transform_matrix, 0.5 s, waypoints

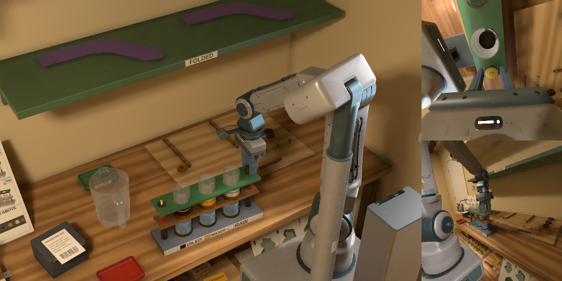R 370 51 180, 0 0 -100, 99 -13 0, 37. Base. Camera -764 872 1328, 68 -41 -60, -53 -85 -1
matrix: 0.131 0.991 0.002 0.370 0.991 -0.131 -0.001 0.051 -0.001 0.002 -1.000 0.180; gripper: 0.037
base: 0.000 0.000 0.000

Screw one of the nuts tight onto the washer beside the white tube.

matrix: -0.744 0.668 0.001 0.370 0.668 0.744 0.001 0.051 0.000 0.001 -1.000 0.180
